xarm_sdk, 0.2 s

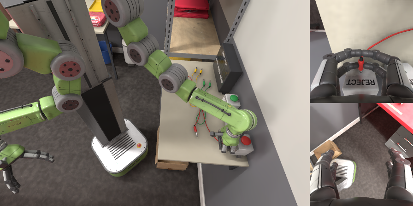R 193 -391 89, 59 14 -79, 15 -99 -7, 126, tips 18 -74 147, 18 74 147, -18 74 147, -18 -74 147. L 631 342 31, 7 8 -99, -71 71 1, 0, tips 18 7 127, 18 -5 127, -18 -12 130, -18 12 130. Base. Camera 602 -109 776, -42 39 -82, 65 76 2
right.set_servo_cartesian([193.0, -391.2, 88.9, -175.1, -37.2, 5.5])
right.set_gripper_position(850)
right.move_thumb(18.4, -73.8, 146.7)
right.move_index(18.4, 73.6, 146.7)
right.move_middle(-18.4, 73.6, 146.7)
right.move_ring(-18.4, -73.6, 146.7)
left.set_servo_cartesian([631.0, 342.0, 31.4, 179.6, 6.2, -135.0])
left.set_gripper_position(0)
left.move_thumb(17.9, 6.5, 127.1)
left.move_index(18.4, -4.8, 126.8)
left.move_middle(-18.4, -12.3, 130.4)
left.move_ring(-18.4, 11.6, 130.3)
base.move(0.0, 0.0, 0.0)

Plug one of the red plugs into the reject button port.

right.set_servo_cartesian([193.1, -391.1, 89.0, -175.1, -37.2, 5.5])
left.set_servo_cartesian([630.6, 340.7, 31.4, 179.7, 6.1, -135.0])
left.set_gripper_position(109)
left.move_thumb(18.7, 15.8, 129.9)
left.move_index(18.4, -16.8, 130.8)
left.move_middle(-18.4, -16.3, 130.4)
left.move_ring(-18.4, 16.6, 130.3)
base.move(-0.1, -0.1, 0.0)
